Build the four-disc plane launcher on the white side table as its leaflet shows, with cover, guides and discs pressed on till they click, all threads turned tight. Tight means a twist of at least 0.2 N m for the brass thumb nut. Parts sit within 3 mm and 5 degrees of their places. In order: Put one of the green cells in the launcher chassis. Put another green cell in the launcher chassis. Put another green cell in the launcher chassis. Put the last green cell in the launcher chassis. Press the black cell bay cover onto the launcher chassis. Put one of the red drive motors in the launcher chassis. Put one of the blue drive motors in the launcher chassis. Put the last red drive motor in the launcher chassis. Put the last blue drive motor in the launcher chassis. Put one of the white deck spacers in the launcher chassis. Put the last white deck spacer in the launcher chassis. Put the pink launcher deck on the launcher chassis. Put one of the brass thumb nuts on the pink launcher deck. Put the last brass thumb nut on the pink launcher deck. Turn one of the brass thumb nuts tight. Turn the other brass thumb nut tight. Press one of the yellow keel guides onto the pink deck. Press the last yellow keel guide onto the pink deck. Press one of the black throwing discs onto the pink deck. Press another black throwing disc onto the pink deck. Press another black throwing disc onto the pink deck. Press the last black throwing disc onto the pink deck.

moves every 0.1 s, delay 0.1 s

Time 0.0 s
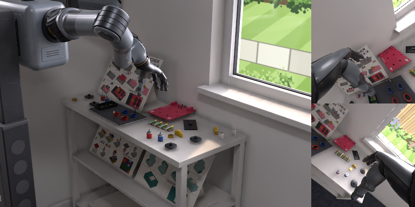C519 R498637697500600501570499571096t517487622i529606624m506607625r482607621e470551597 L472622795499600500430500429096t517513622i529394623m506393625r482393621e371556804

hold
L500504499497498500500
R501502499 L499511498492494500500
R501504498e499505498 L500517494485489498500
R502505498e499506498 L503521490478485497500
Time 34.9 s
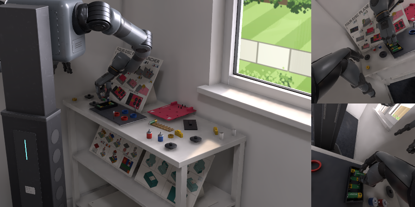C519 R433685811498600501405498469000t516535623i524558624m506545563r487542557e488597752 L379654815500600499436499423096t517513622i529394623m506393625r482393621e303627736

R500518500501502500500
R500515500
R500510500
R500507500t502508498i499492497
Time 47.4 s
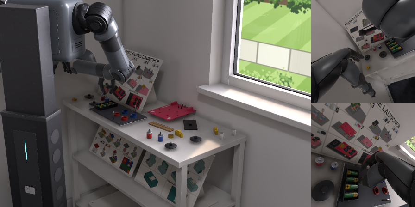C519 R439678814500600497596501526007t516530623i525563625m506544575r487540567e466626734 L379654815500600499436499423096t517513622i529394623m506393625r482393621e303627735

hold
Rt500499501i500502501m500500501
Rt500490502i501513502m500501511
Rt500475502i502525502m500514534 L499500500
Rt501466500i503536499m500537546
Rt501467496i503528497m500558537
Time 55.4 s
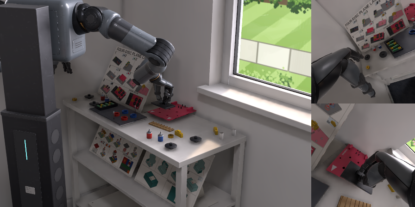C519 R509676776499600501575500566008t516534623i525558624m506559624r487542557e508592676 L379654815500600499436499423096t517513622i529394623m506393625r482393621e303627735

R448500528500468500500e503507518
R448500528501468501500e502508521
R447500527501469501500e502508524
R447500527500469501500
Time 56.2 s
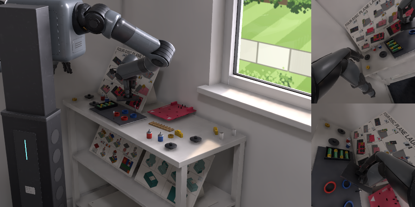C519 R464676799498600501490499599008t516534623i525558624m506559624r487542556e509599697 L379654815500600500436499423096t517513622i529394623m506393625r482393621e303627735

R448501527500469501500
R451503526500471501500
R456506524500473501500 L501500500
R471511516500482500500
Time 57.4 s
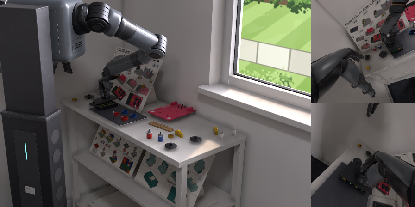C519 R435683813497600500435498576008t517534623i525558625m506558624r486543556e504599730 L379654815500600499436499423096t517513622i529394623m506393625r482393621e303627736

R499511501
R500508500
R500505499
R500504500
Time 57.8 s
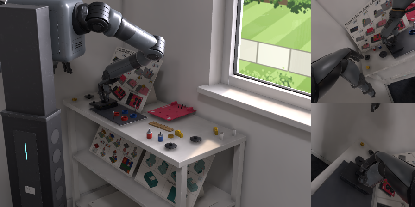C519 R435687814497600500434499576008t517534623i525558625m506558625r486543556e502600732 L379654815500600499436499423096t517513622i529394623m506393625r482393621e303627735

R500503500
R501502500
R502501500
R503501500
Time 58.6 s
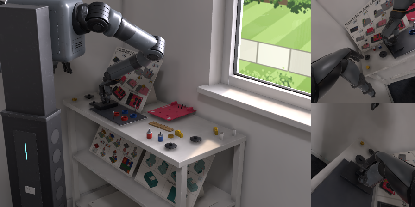C519 R436689813496600501434497575008t517534623i525558625m506558625r486543556e502601731 L379654815500600499436499423096t517513622i529394623m506393625r482393621e303627735

R501502500
R500502500
R499500500 L501500500
R499500500
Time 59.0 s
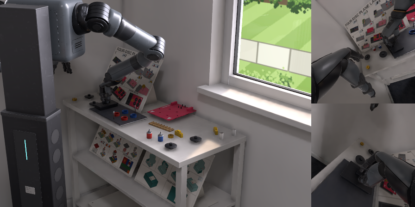C519 R436689813494600501435495576008t517534623i525558625m506558625r486543556e502601731 L379654815500600499436499423096t517513622i529394623m506393625r482393621e303627735

R499500500
hold
hold
R499501500
R499504500 L499500500
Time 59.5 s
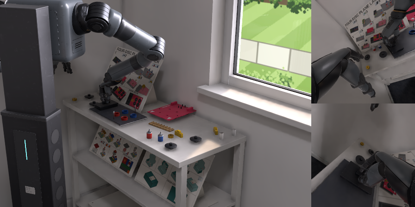C519 R436690813494600501435495576008t517534623i524558625m506558625r486543556e502601730 L379654815500600499436499423096t517513622i529394623m506393625r482393621e303627736

R499507500
R500510500
R500513500
R499515500t503525490i499487495m500489494
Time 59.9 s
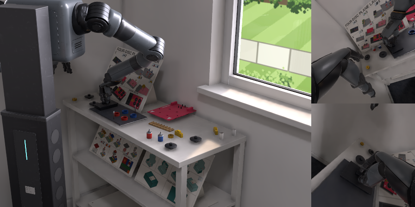C519 R436690813494600502435495576008t517533623i524558625m506558624r486543556e501601731 L379654815500600500436500423096t517513622i529394623m506393625r482393621e303627735

R500516500
R500515499
R500510499
R500505500
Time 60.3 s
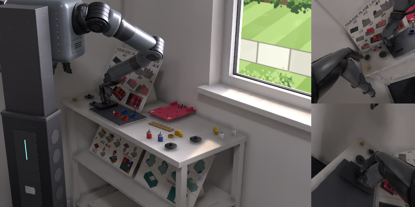C519 R436690814495600501435495576008t517533623i524558625m506557624r486543556e501601731 L379654814500600500436500423096t517513622i529394623m506393625r482393621e303627735

R500501500
R500498500
R499498500
R500498500 L501499500
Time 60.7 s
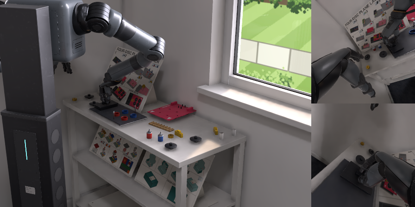C519 R436690814495600501435496575008t516533623i524558625m506558624r486543556e502601731 L379655815500600499436499423096t517513622i529394623m506393625r482393621e303627735

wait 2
Rt502519493i499490496m500492496
Rt501507498i500497499m500497499
Rt500499500i500501500m500501500
Rt500499500i500501500m500501500
Rt500498500i500502500m500502500
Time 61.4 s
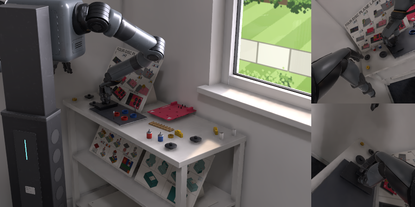C519 R436690814494600501435495575010t516532623i525559625m506559624r486543556e502601731 L379654815500600499436499423096t517513622i529394623m506393625r482393621e303627736

Rt500498500i500502500m500502500
Rt500495500i501507500m500506500r500499502
Rt500493500i501509500m500508500r500499505
Rt500495500m500507500r500497506
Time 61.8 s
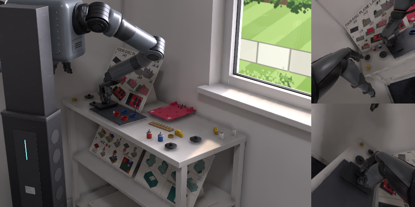C519 R436689814494600501435495575015t516529623i525561625m506561624r486543557e502601730 L379654815500600499436499423096t517513622i529394623m506393625r482393621e303627736

Rt500498500r500498506
R499500500i500501500m500502500r500499505 L499500500
Rr500500504
R499499500
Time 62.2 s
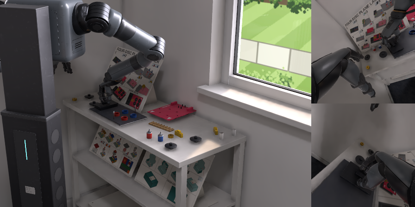C519 R436689814494600501435495575028t516524623i526569625m506569624r487540564e502601731 L379654815500600499436499423096t517513622i529394623m506393625r482393621e303627736

R500493500
R500485501
R499475505500502500500
R497472512499506500500t501497500i500503500m500503500e503491505
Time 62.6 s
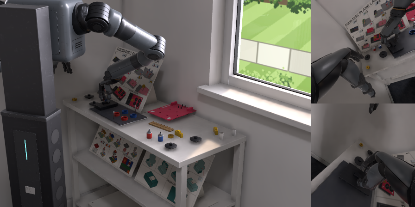C519 R436686814494600501435495575028t516524623i526569625m506569624r487540566e503600730 L379654815500600499436499423096t517513622i529394623m506393625r482393621e303627736

R493479528499513499500t501494500i501506500m500506500e491504512
R489490543499519498500
R487498549499523498500
R487501551500523498500
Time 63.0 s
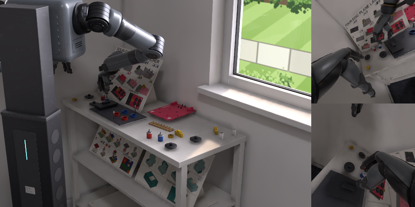C519 R434678822495600501445497584036t517521624i526573625m506573624r487540566e499601735 L379654815499600500436499423096t517513622i529394623m506393625r482393621e303627736

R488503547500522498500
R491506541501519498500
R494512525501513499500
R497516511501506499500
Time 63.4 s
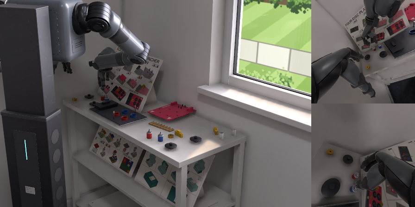C519 R428679844498600500477500597040t517519623i526575625m506575624r487540566e482610746 L379654815499600499436499423096t517513622i529394623m506393625r482393621e303627735

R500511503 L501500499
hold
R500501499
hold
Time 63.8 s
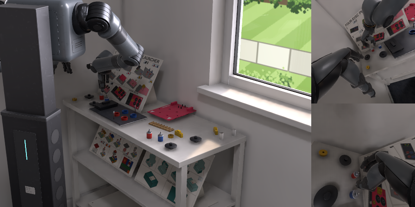C519 R428683847498600500483499598040t517519623i526575625m506575624r487540566e477612747 L379654815500600499436499423096t517513622i529394623m506393625r482393621e303627735

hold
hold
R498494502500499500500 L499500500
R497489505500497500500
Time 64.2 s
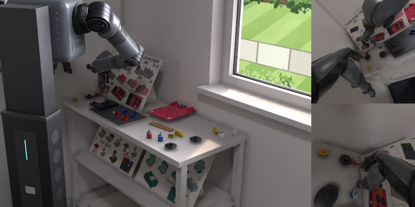C519 R427683847498600501483499598040t517519623i526575625m506575624r487540566e477612747 L379654815500600499436499423096t517513622i529394623m506393625r482393621e303627735

R492490513500490500500
R487495520500484500500
R484499524499481500500
R484501525500481500500
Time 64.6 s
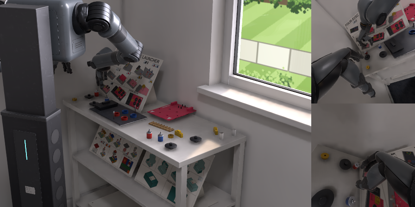C519 R424680852498600501469499595040t517519623i526575625m506575624r487540566e475607753 L379654815500600500436499423096t517513622i529394623m506393625r482393621e303627735

R489505519501486500500
R494510510501493500500
R499508503 L501499499
hold
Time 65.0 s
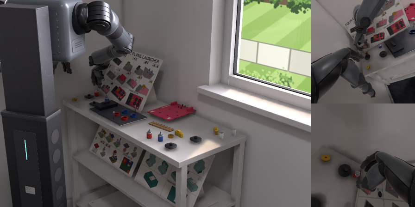C519 R419682860499600501451499587040t517519623i526575625m506575624r487540566e465602762 L379655815500600499436499423096t517513622i529394623m506393625r482393621e303627735

hold
hold
R500511499
R500521499 L500500500
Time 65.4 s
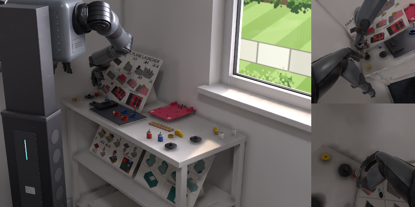C519 R419683860499600501451498587040t517519623i526575625m506575624r487540566e465602762 L379654815500600499436499423096t517513622i529394623m506393625r482393621e303627735

R499523499
R499519500
R499515500
R501513498499500500500t500504500i500497500m500500502
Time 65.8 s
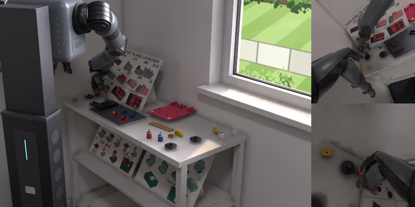C519 R419691860498600501451498587040t517518623i526575625m506574624r487540566e457604763 L379654815500600499436499423096t517513622i529394623m506393625r482393621e303627735

R502513497t500509500i499491500m500495503
Rt500513500i500499500m500493503
Rt500511500m500493503
Rt500503500m500493503
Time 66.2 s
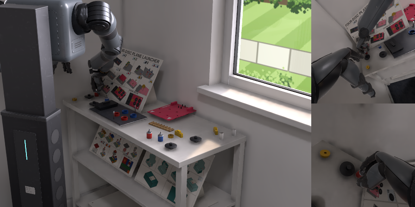C519 R418692862497600504451495587027t517526624i526571625m506568622r487540566e453604763 L379654815500600500436500423096t517513622i529394623m506393625r482393621e303627735

Rt500503500i500502500
R505511493m500502504
Rm500502504
Rt500501499i500497499m500506504
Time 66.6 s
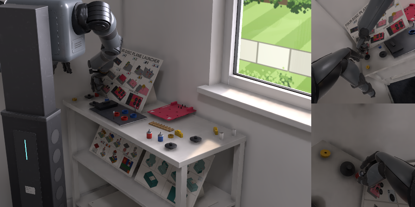C519 R418692861498600503450496587018t517532624i526574625m506558620r487540566e453604763 L379654815500600500436500423096t517513622i529394623m506393625r482393621e303627735

Rt500505498i500495499m500504503r500500498
Rt500509497i499493499m500502503r500500497
hold
Rt500503499i500498500m500503504r500500497
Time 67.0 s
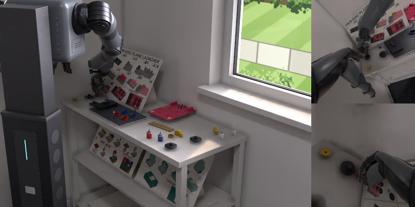C519 R418692861498600503450497587011t517536622i526570624m506558619r487540565e454604763 L379654815500600500436499423096t517513622i529394623m506393625r482393621e303627735

Rt500500501i500500501r500500497
Ri500500501
R502510496i500499500r500501498
Rt500502499i500498499
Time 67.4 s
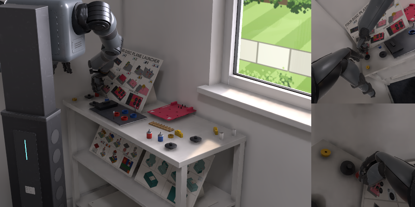C519 R418692861498600503451497587010t517537622i526570625m506557619r487540561e454604763 L379654815500600500436500423096t517513622i529394623m506393625r482393621e303627735

Ri500497499m500503504
hold
R502509496
R501505498
R500501500499500500500t500502500i500499500m500502504
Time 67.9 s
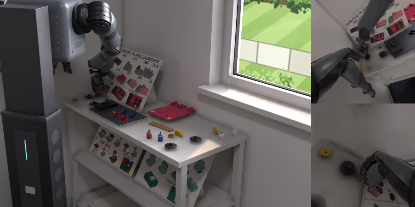C519 R418692861498600502451497587009t517537622i526569624m506557619r487541560e453604763 L379654815500600500436499423096t517513622i529394623m506393625r482393621e303627735

R499500500t500501500m500500501
R500500499t500499500i500501500m500501499 L500500501
R500499499499500500500t500498500i500502500m500502499
R500497499499500500500t500497500i500503500m500503499
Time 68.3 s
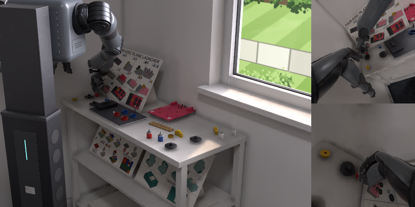C519 R418692861498600502451498587009t517537622i525568624m506557620r487541560e454604763 L379654815500600499436499423096t517513622i529394623m506393625r482393621e303627736

R500495500499500500500t500496500i500504500m500503500
R500495500t500491500i501506500m500507501r500500501e507495502
R500496500t500485501i501509500m500513503r500499503e506496502
Rt500486501i501506500m500513504r500499505
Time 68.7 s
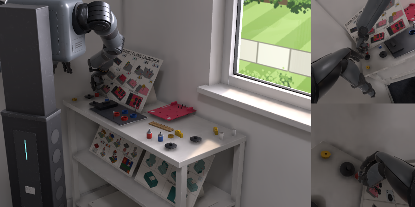C519 R418690861498600500451499587015t517534622i526572624m506560619r487541560e455603764 L379654815500600499436499423096t517513622i529394623m506393625r482393621e303627736

Rt500490501i500502500m500510503
Ri500498500m500505502r500500503
Rr500500502
Rm500502501
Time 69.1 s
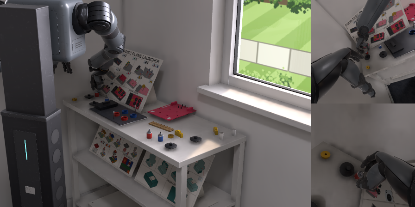C519 R418690861498600500451499587040t517519623i526578624m506574623r487540565e456602764 L379654815500600499436499423096t517513622i529394623m506393625r482393621e303627736

R500501500i500498500m500500501
R499506503
R497510504
R497509502
R498505501e477492505 L500500500
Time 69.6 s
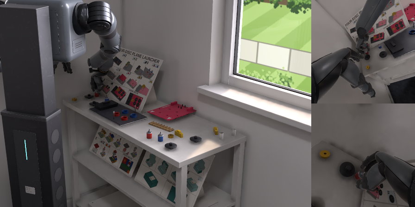C519 R417692862498600500451499587041t517518623i526575624m506575625r487540567e449602765 L379654815499600499436499423096t517513622i529394623m506393625r482393621e303627735

R500501501
hold
hold
hold
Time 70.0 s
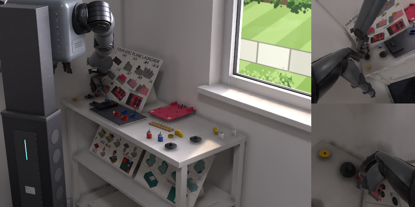C519 R417693862498600501451499587040t517518623i526575624m506575625r487540567e444600766 L379654815500600499436499423096t517513622i529394623m506393625r482393621e303627736

R504496507505501498500e514500500
R501499502507501499500e532500499
R498506493
R498509492502499501500
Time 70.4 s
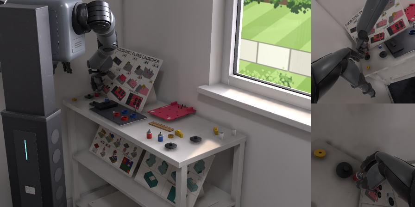C519 R418692864500600505451496587040t517518623i526575624m506575625r487540567e450600766 L379654815500600499436499423096t517513622i529394623m506393625r482393621e303627735

hold
hold
hold
R500500500t500505500i500495500m500494499 L500500500
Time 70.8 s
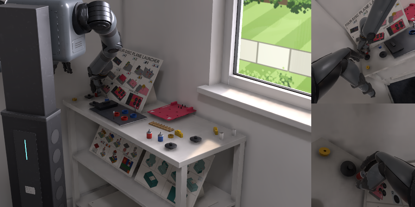C519 R417695862499600508451493587040t517518623i526575624m506575625r487540567e452601765 L379654815500600499436499423096t517513622i529394623m506393625r482393621e303627735

Rt500511500i499490500m500488499
Rt500512500i499489500m500488500
Rt500511500i499490500m500494500
Rt500503500i500495500m500495500
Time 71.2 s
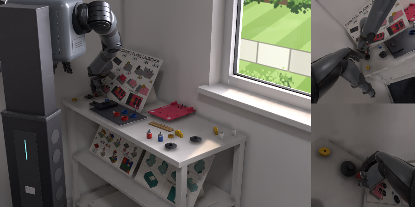C519 R417695862499600508451493587023t517526623i525567625m506565624r487540567e452601765 L379654815500600499436499423096t517513622i529394623m506393625r482393621e303627735

Rt500499500i500501500m500499500
Rt501503499i500499499m500497499r500500499
Rt501508498i500497499m500496498r500500497 L500500500
hold
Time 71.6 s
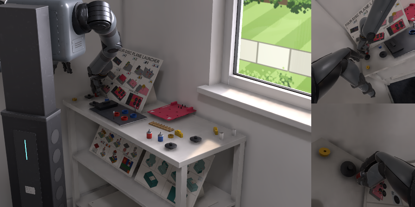C519 R417695862499600508451493587019t517528624i525564625m506563625r487540566e452601765 L379654815500600499436499423096t517513622i529394623m506393625r482393621e303627735

Ri500496499r500500497
Rm500496499r500500497
R501500500r500500497
Rr500500497
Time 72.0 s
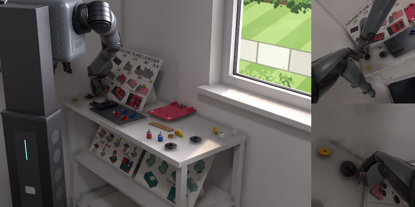C519 R417695862499600508451493587017t517529623i525563624m506562624r487540563e452601765 L379654815500600499436499423096t517513622i529394623m506393625r482393621e303627735

Rr500500497
R500497500t500508498
R500492500m500495498r500501498
R500483500r500501498
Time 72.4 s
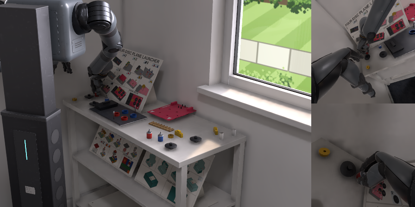C519 R417694862499600508451493587017t517529623i525563624m506562625r487540559e453601765 L379654815500600499436499423096t517513622i529394623m506393625r482393621e303627735

R500472499
R503465492499503500500t500509498i500496499r500501499
R508462480499508500500
R514468466500514501500t501510497r500502499
